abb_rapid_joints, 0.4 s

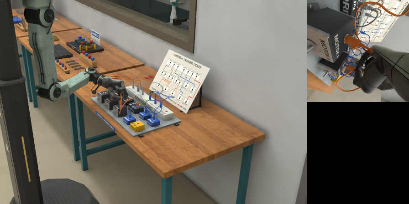R joints -28 -5 97 -75 -89 8, 474 -62 121, -14 -94 -31, 99 -14 -2, 0, tips 22 46 128, 27 63 131, 8 53 81, -13 48 72. Torso joints 682. Base. Camera -434 -1842 1078, 48 76 -44, 85 -53 1
MoveAbsJ [-28.5,-4.8,97.0,-74.8,-89.0,7.6], vmax, fine, tool0;
g_MoveTo 0.0;
Set_thumb [21.8,45.9,128.2];
Set_index [26.8,62.5,130.9];
Set_middle [8.2,52.5,81.0];
Set_ring [-13.2,48.5,72.3];
Set_torso [681.6];
Set_base [0.0,0.0,0.0];

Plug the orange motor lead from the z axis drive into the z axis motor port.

MoveAbsJ [-28.3,-4.8,94.7,-74.7,-88.3,9.6], vmax, fine, tool0;
g_MoveTo 0.4;
Set_thumb [22.8,49.0,127.2];
Set_index [25.7,58.5,128.9];
Set_middle [8.2,52.7,83.5];
Set_ring [-13.2,49.6,74.4];
